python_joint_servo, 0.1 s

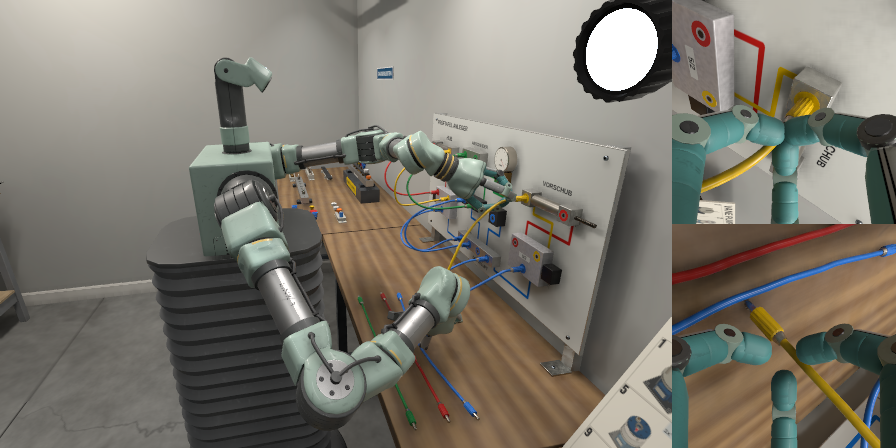R joints 23 56 -26 115 110 -85 8, 437 -235 51, 20 60 -77, 57 57 59, 20, tips 0 -18 133, 16 9 133, -15 9 133. L joints 98 -9 -85 82 64 -95 -25, 622 -209 340, 85 -25 -46, 50 63 60, 0, tips 0 8 134, 8 -4 133, -7 -3 133. Torso joints 399. Base. Camera 95 -955 610, 16 92 -35, 98 -18 -4
right.servo_j([0.398, 0.983, -0.449, 2.005, 1.911, -1.475, 0.142])
right.gripper.move(0.020)
right.move_thumb(0.000, -0.018, 0.133)
right.move_index(0.016, 0.009, 0.133)
right.move_middle(-0.015, 0.009, 0.133)
left.servo_j([1.702, -0.155, -1.478, 1.435, 1.117, -1.659, -0.429])
left.gripper.move(0.000)
left.move_thumb(0.000, 0.008, 0.134)
left.move_index(0.008, -0.004, 0.133)
left.move_middle(-0.007, -0.003, 0.133)
torso.move(0.399)
base.move(0.000, 0.000, 0.000)

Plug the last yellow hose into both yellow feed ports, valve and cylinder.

right.servo_j([0.464, 0.984, -0.501, 1.998, 1.933, -1.538, 0.191])
left.servo_j([1.703, -0.155, -1.478, 1.440, 1.120, -1.663, -0.425])
left.gripper.move(0.023)
left.move_thumb(0.000, -0.014, 0.113)
left.move_index(-0.019, 0.011, 0.104)
left.move_middle(0.021, 0.012, 0.102)
